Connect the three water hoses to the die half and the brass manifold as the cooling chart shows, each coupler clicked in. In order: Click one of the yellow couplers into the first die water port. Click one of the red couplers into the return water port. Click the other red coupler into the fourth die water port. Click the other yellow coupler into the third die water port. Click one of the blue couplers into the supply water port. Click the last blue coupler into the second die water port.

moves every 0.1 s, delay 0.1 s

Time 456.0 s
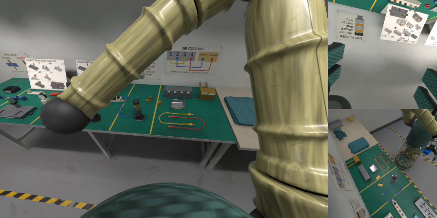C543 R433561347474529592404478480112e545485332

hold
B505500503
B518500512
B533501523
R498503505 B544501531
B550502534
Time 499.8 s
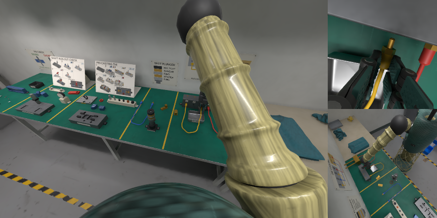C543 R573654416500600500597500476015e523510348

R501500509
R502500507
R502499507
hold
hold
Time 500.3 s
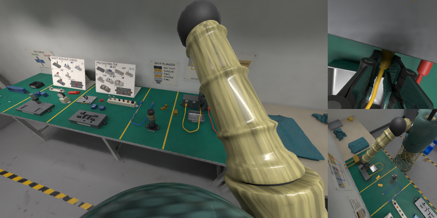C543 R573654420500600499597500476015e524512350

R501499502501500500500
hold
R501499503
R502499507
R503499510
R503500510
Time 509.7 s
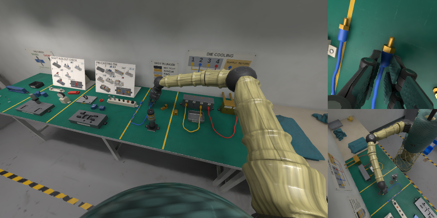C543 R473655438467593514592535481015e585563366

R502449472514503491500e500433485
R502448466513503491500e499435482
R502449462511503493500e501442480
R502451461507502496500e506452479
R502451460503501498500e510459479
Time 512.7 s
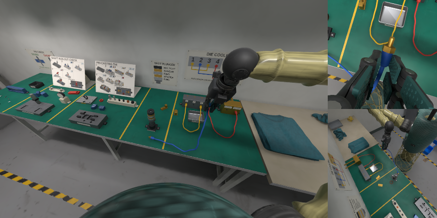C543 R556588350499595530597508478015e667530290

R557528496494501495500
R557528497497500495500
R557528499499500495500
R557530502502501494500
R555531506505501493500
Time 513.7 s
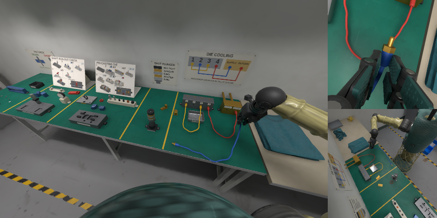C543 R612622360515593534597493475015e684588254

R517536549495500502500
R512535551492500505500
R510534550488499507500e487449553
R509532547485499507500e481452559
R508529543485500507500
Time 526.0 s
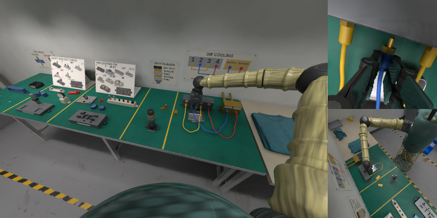C543 R559653421500600500597500476015e635549340

R501500507
R501500507
R501500506e499504502
R501500504
hold
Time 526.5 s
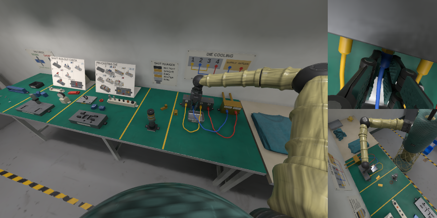C543 R560653424500600500597500476015e634550341

hold
R502500507
R503500511
hold
hold
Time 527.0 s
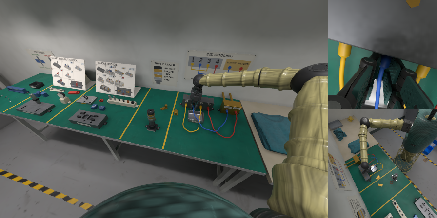C543 R560653425500600499597500476015e633550342

R500500502
R499500498
R499500497
hold
hold
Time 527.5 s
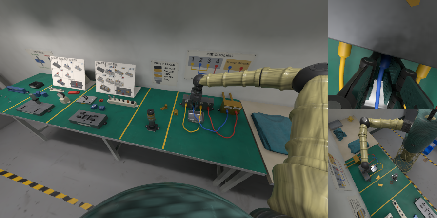C543 R560653424500600500597500476015e633549341

R499499498499500500524
hold
hold
hold
hold
hold
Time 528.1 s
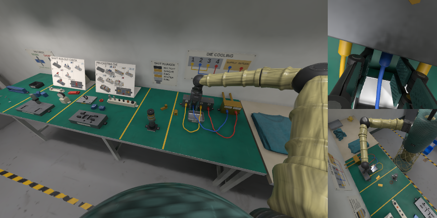C543 R560653424500600500597500476039e633549341

R499494499
R499486499
R499473498502500500500e506490492
R498462495504500500500e511485486
R496454485513500500500e522479474
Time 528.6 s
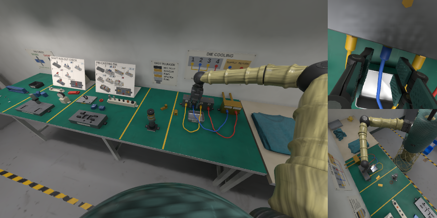C543 R560645423500600502597500476039e635547339

R492452474522500500500e531475462
R492456470524500500500e531481461
R492464474521500500500e525489468
R494477483514500500500
R496486490508500500500
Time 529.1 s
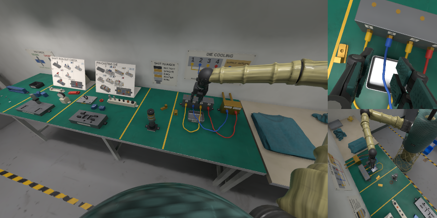C543 R556623411500593537597509478039e649537323

R498493495504500500500
hold
R499500500
hold
hold
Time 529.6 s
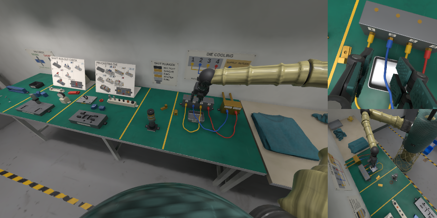C543 R556620409500591542597510478039e651536319

hold
hold
hold
hold
hold
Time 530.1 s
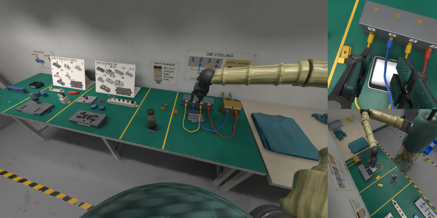C543 R556620409500591542597510478039e651536319

hold
hold
hold
hold
hold
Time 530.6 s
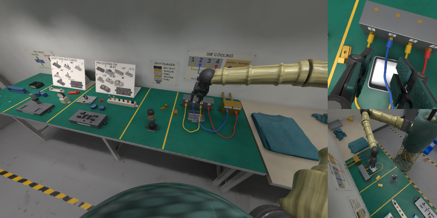C543 R556620409500591542597510478039e651536319

done
